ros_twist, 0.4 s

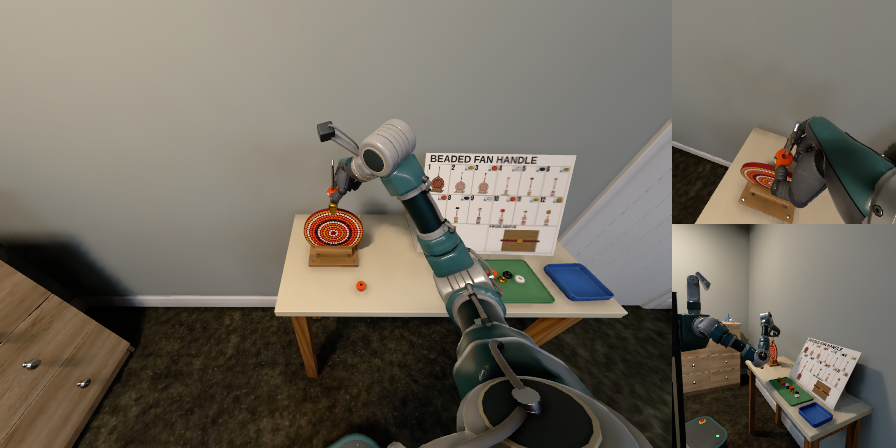R 559 -229 227, 20 38 -90, 89 -46 0, 11, tips 17 28 106, 18 64 108, 7 43 69, -10 40 62, -21 39 56. Base. Head -25 42. Camera 129 -39 556, 67 -31 -67, -42 -91 0

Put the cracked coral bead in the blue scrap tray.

twist: {linear: {x: 0.006, y: 0.001, z: 0.120}, angular: {x: 0.00, y: 0.00, z: 0.00}}
gripper: {position: 0.000}
thumb: {thumb_x: 0.002, thumb_y: -0.001, thumb_z: 0.000}
index: {index_x: 0.000, index_y: 0.000, index_z: 0.000}
middle: {middle_x: 0.000, middle_y: 0.000, middle_z: -0.008}
ring: {ring_x: 0.000, ring_y: 0.001, ring_z: -0.010}
little: {little_x: 0.001, little_y: 0.004, little_z: -0.005}
cmd_vel: {linear: {x: 0.000, y: 0.000}, angular: {z: 0.000}}
head: {pan: 0.00, tilt: 0.00}
